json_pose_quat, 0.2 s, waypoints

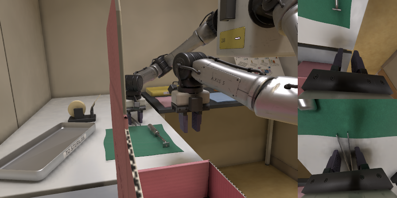R 470 -114 12, 0 0 -100, 96 29 0, 40. L 311 246 102, 0 0 -100, -99 -13 0, 26. Base. Camera 464 819 313, -7 -97 -21, -100 7 -3
{"right": {"position": [0.470, -0.114, 0.012], "rotation": [0.000, 0.594, 0.804, 0.001], "gripper": 0.040}, "left": {"position": [0.311, 0.246, 0.102], "rotation": [0.001, -0.751, 0.660, -0.001], "gripper": 0.026}, "base": [0.000, 0.000, 0.000]}

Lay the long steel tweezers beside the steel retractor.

{"right": {"position": [0.469, -0.115, 0.010], "rotation": [0.000, 0.594, 0.804, 0.000], "gripper": 0.000}}
